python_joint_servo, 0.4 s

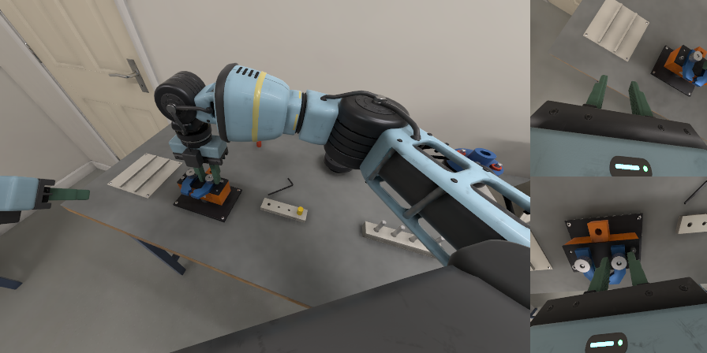R joints 119 1 -86 70 -89 94 94, 534 47 104, 0 1 -100, -42 -91 0, 31. L joints 145 75 -109 129 -104 64 42, 497 313 160, 57 -15 -81, -26 -97 -1, 38. Torso joints 402. Base. Head -14 47. Camera 193 -19 446, 66 -16 -73, -24 -97 0
right.servo_j([2.079, 0.020, -1.498, 1.222, -1.557, 1.648, 1.637])
right.gripper.move(0.031)
left.servo_j([2.526, 1.317, -1.911, 2.245, -1.812, 1.112, 0.737])
left.gripper.move(0.038)
torso.move(0.402)
base.move(0.000, 0.000, 0.000)
head.move(-0.240, 0.820)

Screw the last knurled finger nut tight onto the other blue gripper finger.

right.servo_j([2.076, 0.024, -1.493, 1.231, -1.564, 1.649, 0.794])
head.move(-0.239, 0.819)
